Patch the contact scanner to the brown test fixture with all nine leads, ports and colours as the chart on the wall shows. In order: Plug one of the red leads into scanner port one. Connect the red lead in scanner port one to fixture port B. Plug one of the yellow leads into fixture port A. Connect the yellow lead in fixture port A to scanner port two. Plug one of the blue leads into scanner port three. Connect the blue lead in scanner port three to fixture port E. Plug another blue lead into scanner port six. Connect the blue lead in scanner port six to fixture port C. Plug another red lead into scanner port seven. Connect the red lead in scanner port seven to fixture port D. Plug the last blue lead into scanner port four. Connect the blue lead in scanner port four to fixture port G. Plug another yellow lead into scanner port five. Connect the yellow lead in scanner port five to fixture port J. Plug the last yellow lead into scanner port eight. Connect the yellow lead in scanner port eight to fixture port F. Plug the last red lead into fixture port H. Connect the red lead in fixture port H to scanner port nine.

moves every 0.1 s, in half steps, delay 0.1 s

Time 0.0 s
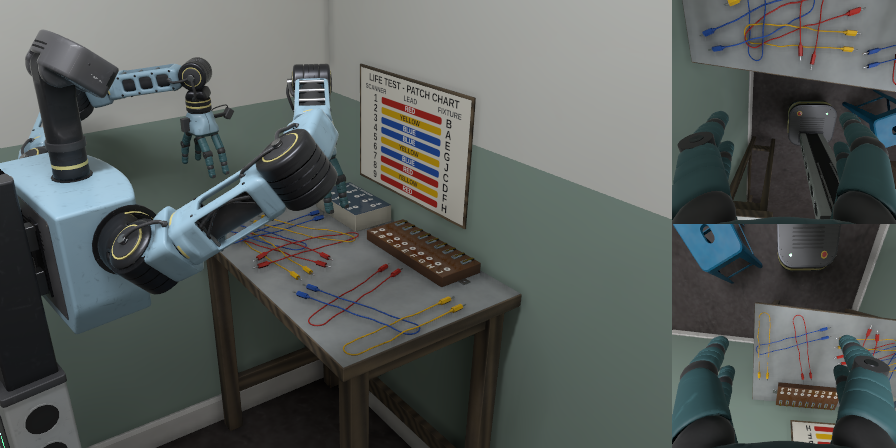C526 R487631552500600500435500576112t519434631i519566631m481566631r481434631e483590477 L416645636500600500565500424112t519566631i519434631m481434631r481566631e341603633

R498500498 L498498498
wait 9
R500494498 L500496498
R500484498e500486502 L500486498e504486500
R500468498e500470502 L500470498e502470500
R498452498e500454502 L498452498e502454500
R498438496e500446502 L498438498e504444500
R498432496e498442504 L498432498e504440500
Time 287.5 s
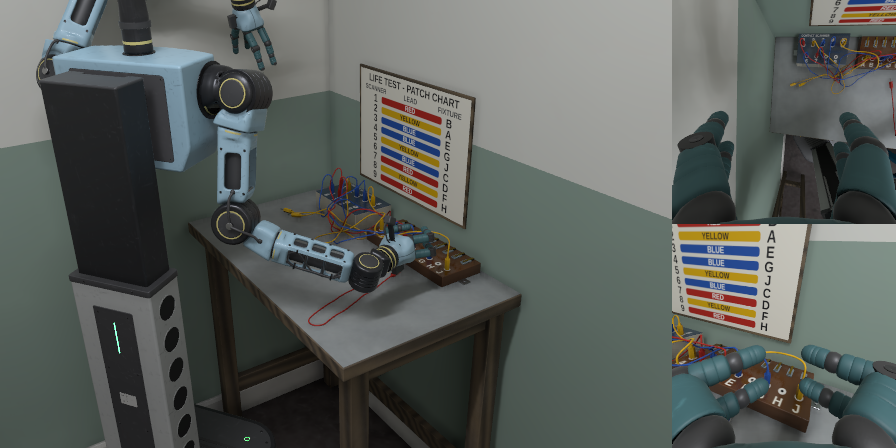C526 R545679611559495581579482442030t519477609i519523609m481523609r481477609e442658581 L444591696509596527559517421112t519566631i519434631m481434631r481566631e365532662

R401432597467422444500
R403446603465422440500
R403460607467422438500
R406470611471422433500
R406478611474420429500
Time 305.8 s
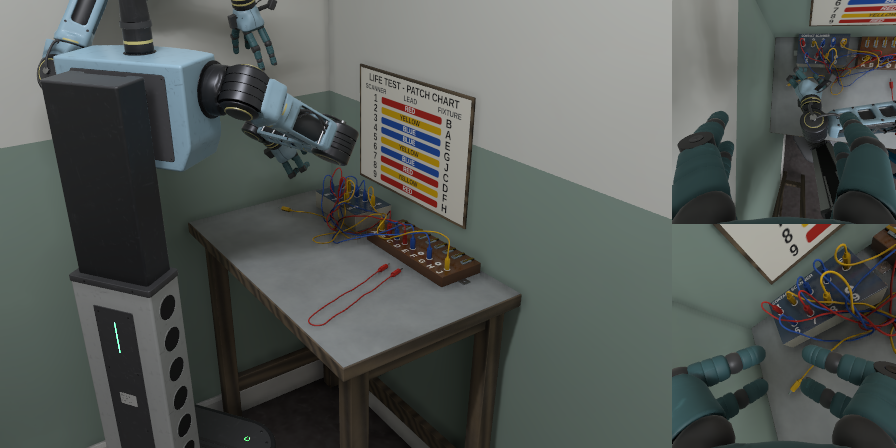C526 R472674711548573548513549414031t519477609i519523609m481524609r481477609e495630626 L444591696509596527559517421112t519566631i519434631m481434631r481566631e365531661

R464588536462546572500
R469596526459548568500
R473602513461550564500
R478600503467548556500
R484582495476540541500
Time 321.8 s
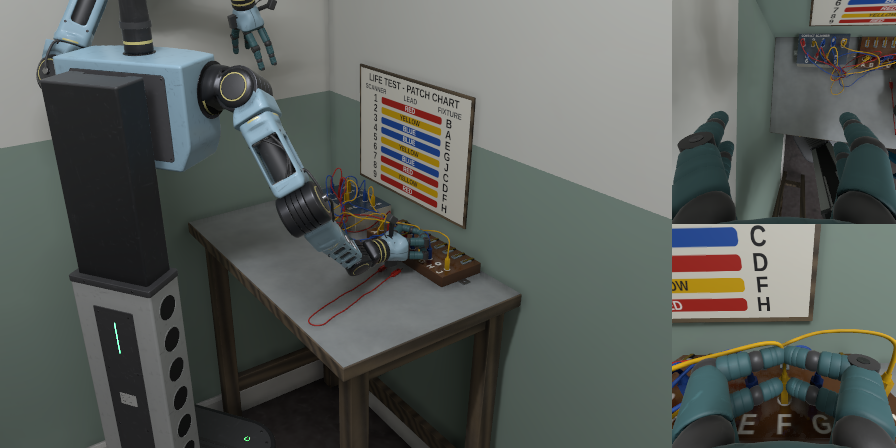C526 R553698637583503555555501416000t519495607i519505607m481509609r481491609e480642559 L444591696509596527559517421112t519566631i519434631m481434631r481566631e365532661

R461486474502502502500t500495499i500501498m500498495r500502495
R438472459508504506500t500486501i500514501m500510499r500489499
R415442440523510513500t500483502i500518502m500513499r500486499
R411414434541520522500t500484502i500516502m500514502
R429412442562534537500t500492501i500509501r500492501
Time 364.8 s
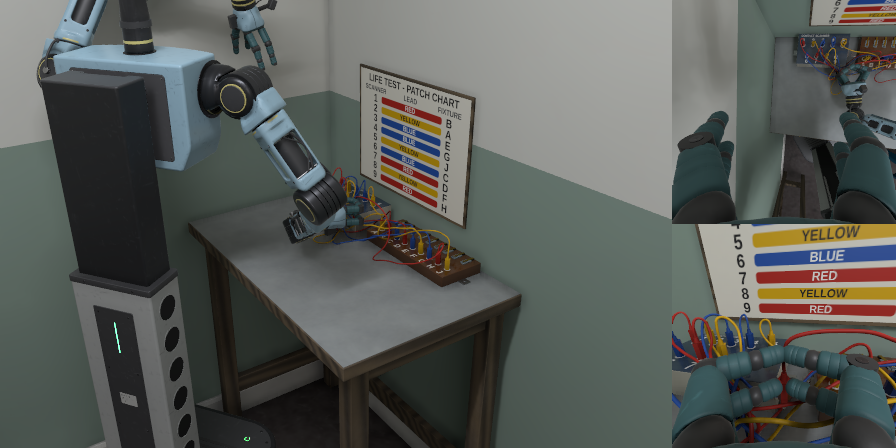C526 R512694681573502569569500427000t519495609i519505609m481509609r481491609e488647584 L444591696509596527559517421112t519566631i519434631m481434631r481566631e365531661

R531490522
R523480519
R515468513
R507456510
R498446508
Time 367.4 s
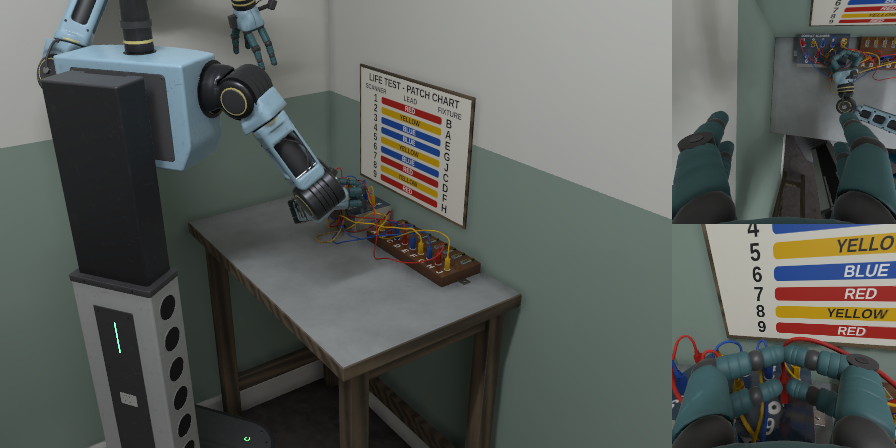C526 R514688697573502569569500427000t519495609i519505609m481509609r481491609e487648593 L444591696509596527559517421112t519566631i519434631m481434631r481566631e365531661

R487498513
R492498508
hold
hold
hold
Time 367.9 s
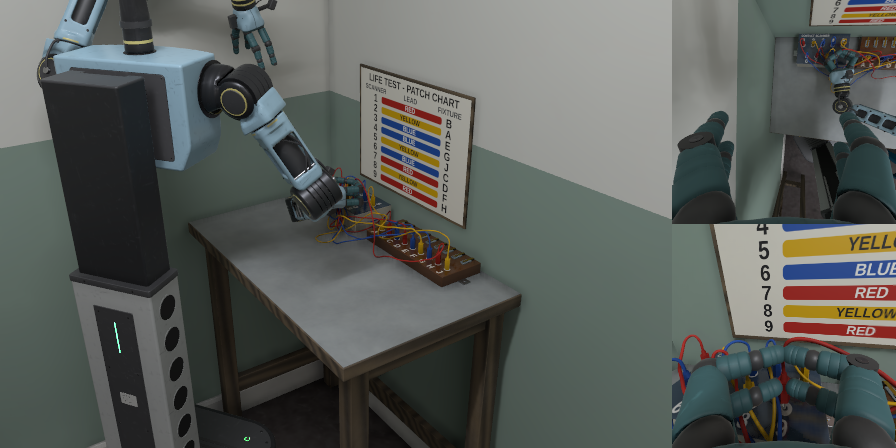C526 R512688699573503569569500427000t519495609i519505609m481509609r481491609e485649596 L444592696509596527559517421112t519566631i519434631m481434631r481566631e365531661

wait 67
R498498498
R498500496
R500504496
R498508498
R498510498
R498512500
R498514498
R498516498
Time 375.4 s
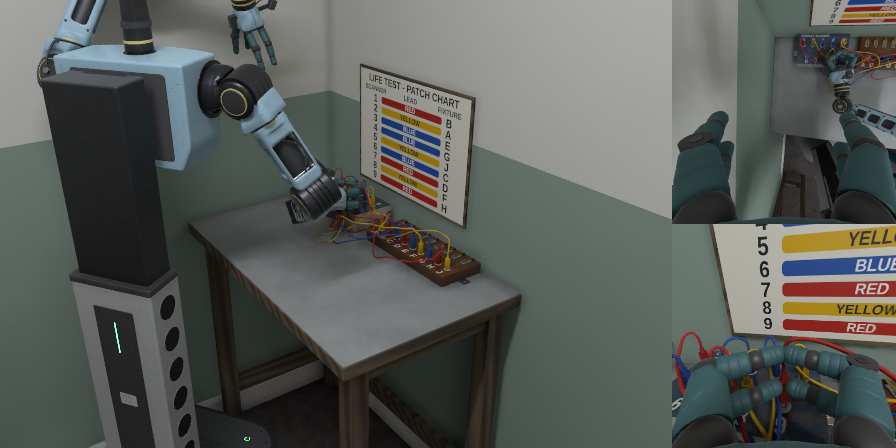C526 R512689699573502569569500427000t519495609i519505609m481509609r481491609e485649596 L444591696509596527559517421112t519566631i519434631m481434631r481566631e365531661

R498518498
R498518498
R496520498
R496522498
R498522498
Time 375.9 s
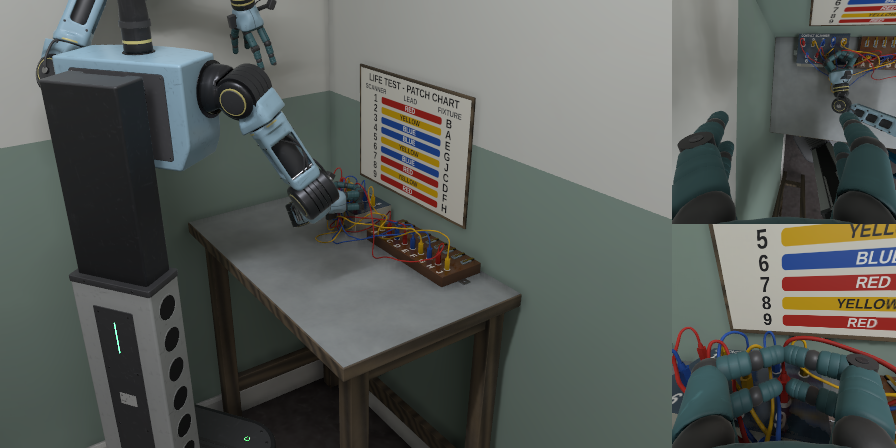C526 R512691699573502569569500427000t519495609i519505609m481509609r481491609e484650597 L443591696509596527559517421112t519566631i519434631m481434631r481566631e365531661

hold
R500500500500500500500
hold
R498500500500500500500
hold
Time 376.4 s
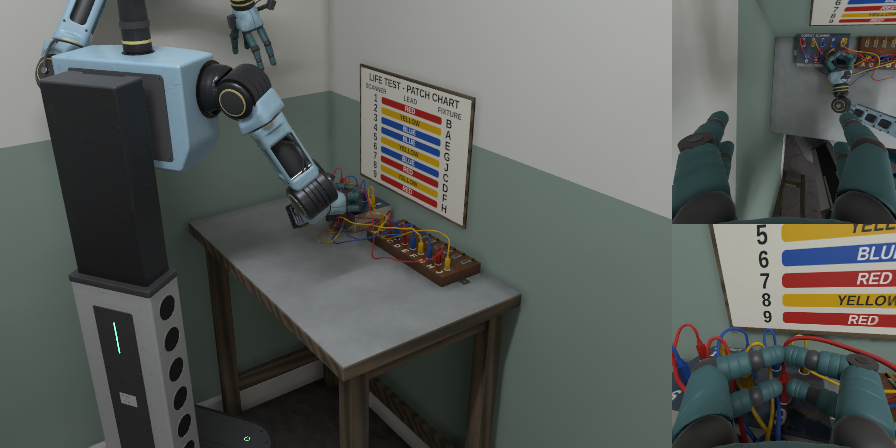C526 R512692699573502569569500427000t519495609i519505609m481509609r481491609e483650598 L443592696509596527559517421112t519566631i519434631m481434631r481566631e365531662

hold
hold
R492498492i500483484
R483496485502500498500t500505495i500490491m500489491r500511491
R464488468504500496500t500489503i500508502m500506502r500494502
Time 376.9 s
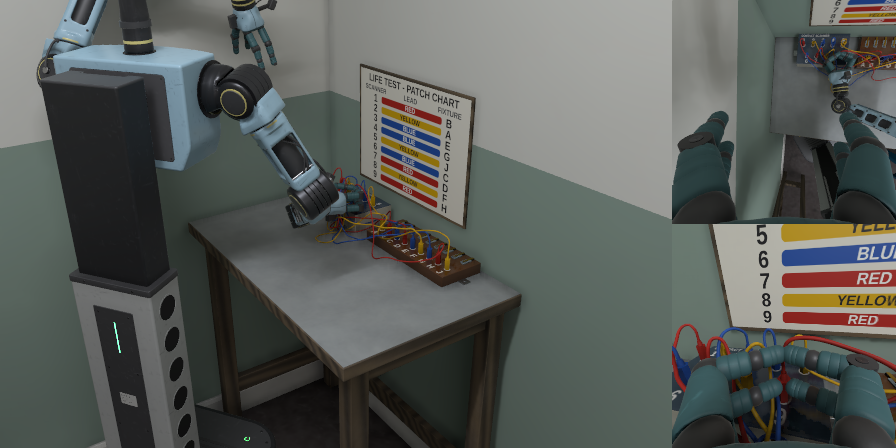C526 R512692699573502569569500427000t519495609i519505609m481509609r481491609e483650597 L444592696509596527559517421112t519566631i519434631m481434631r481566631e365531661

R441482447508496492500t500478507i500524507m500521507r500480507
R420470430507476486500t500478507i500528507m500524506r500477506
R418462426507454482500t500482504i500521505m500519505r500480505
R426462430503432482500r500490502
R437464435495422490500r500497500
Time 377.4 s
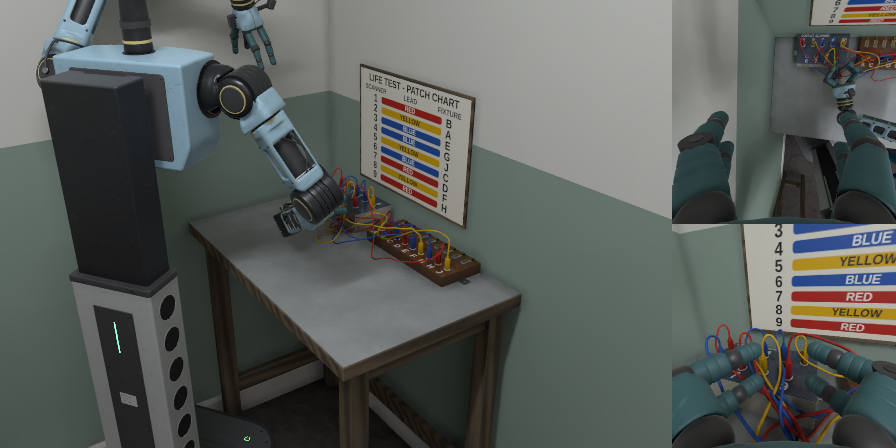C526 R500687688562495578578497438043t519471616i519530615m481530615r481469616e486648588 L443591696509596527559517421112t519566631i519434631m481434631r481566631e365531661

R448462431487424513500
R452458422478436537500
R457458412475470561500
R463462406476508573500
R469474405477546559500
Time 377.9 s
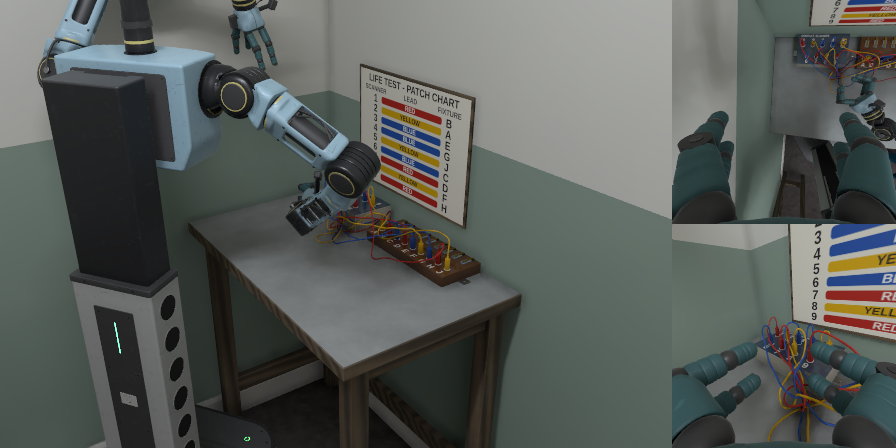C526 R490680673526511596596511473048t519468616i519532615m481532616r481468616e505626573 L444592696509596527559517421112t519566631i519434631m481434631r481566631e365531661

R477486409478568535500
R482498413470574504500
R486504419463570482500e452572496
R489504432461554474500
R491504448467538476500
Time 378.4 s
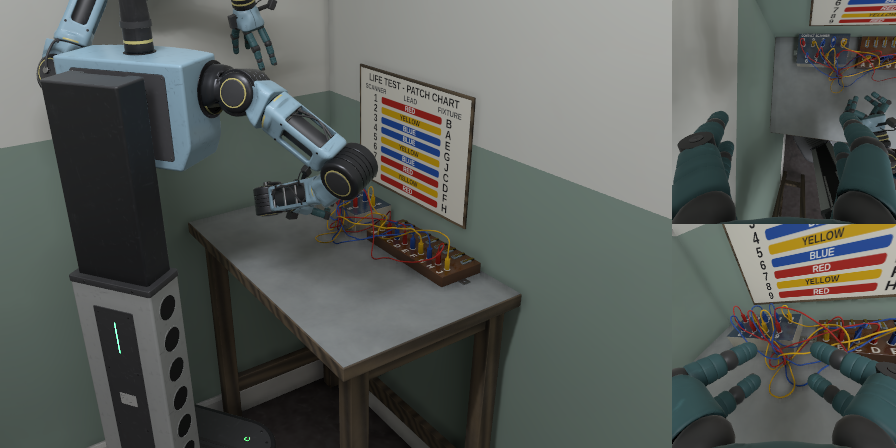C526 R487679656560532573573515433048t519468616i519532615m481532616r481468615e503625568 L444591696509596527559517421112t519566631i519434631m481434631r481566631e365531662

R492502470477522485500
R495500484
R498498494496506496500
hold
hold
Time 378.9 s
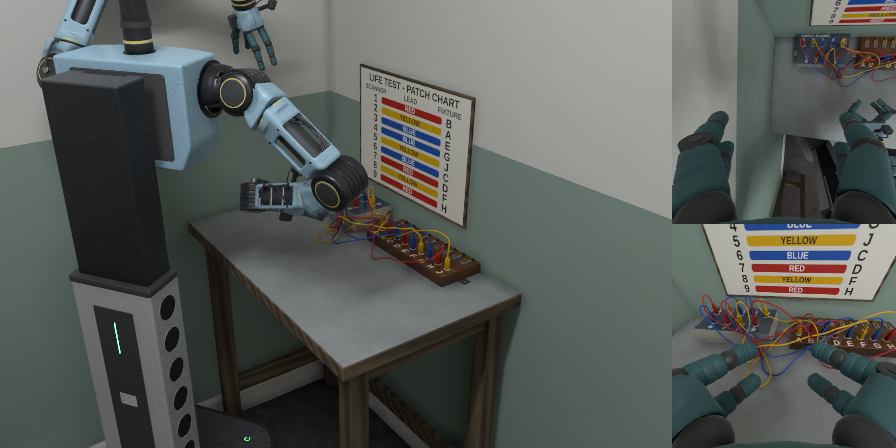C526 R487679650572535560564500423048t519468616i519532615m481532616r481468615e499632568 L444592696509596527559517421112t519566631i519434631m481434631r481566631e365531661

hold
hold
hold
hold
hold
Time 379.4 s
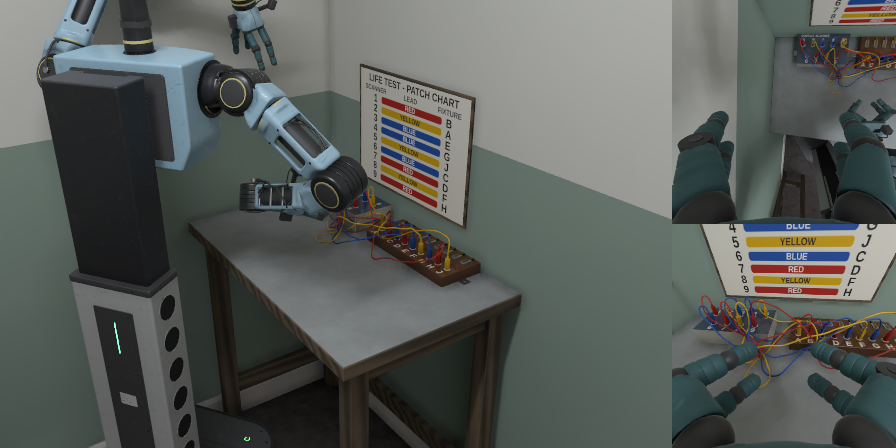C526 R487679650572534560564500423048t519468616i519532615m481532616r481468615e498632568 L444592696509596527559517421112t519566631i519434631m481434631r481566631e365531661

hold
hold
hold
hold
hold
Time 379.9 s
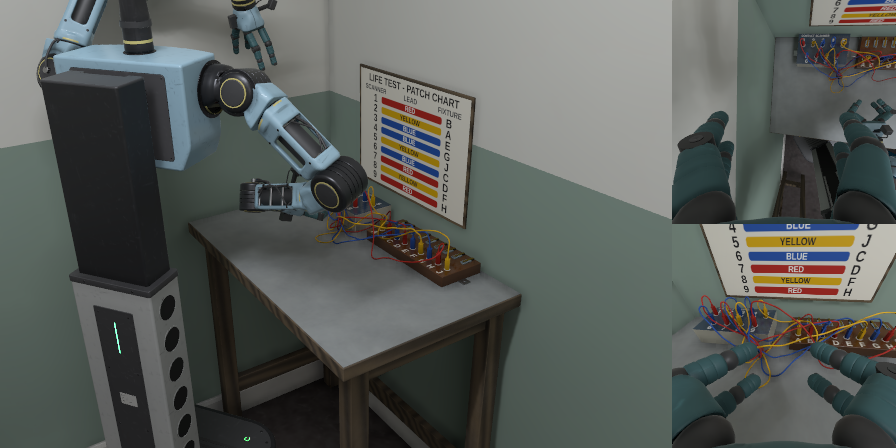C526 R487679650572534560564500423048t519468616i519532615m481532616r481468615e498632568 L444592696509596527559517421112t519566631i519434631m481434631r481566631e365531661

done
